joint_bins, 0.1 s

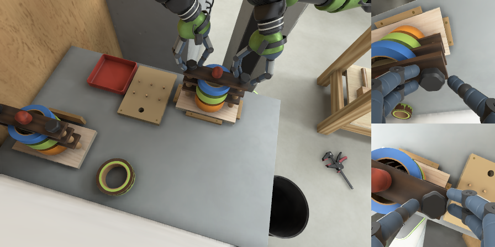R joints -11 -4 106 42 -111 59, 425 -67 1014, 21 19 -96, 74 -67 3, 37, tips 0 -27 145, 12 27 147, -12 27 147. L joints -41 -14 115 -42 -111 -58, 365 95 1015, 27 -4 -96, 4 100 -3, 38, tips 0 28 145, 12 -26 146, -12 -27 147. Torso joints 832. Base. Camera 820 149 1521, -38 -20 -91, -58 82 6

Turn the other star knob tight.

128 128 128 128 128 128 69 128 130 128 128 125 128 128 126 128 128 128 128 128 128 128 70 128 125 128 128 130 128 128 131 128 128 128 128 128
